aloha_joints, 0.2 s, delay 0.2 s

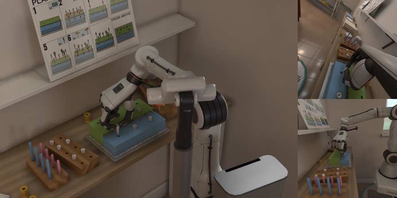R joints 0 -4 106 -110 -98 112, 459 147 106, -1 4 -100, -1 100 4, 1, tips 24 51 154, 26 81 156, 9 65 89, -15 61 79, -31 59 72. Torso joints 301. Base. Camera -924 670 1292, 74 -35 -58, -43 -90 0
[-0.006, -0.069, 1.847, -1.922, -1.708, 1.957, 0.00, 0.024, 0.051, 0.154, 0.026, 0.081, 0.156, 0.009, 0.065, 0.089, -0.015, 0.061, 0.079, -0.031, 0.059, 0.072, 0.301, 0.000, 0.000, 0.000]

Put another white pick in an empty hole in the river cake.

[0.007, -0.060, 1.902, -1.924, -1.663, 1.887, 0.00, 0.025, 0.056, 0.151, 0.027, 0.075, 0.153, 0.009, 0.065, 0.089, -0.015, 0.061, 0.079, -0.030, 0.059, 0.072, 0.301, 0.000, 0.000, 0.000]
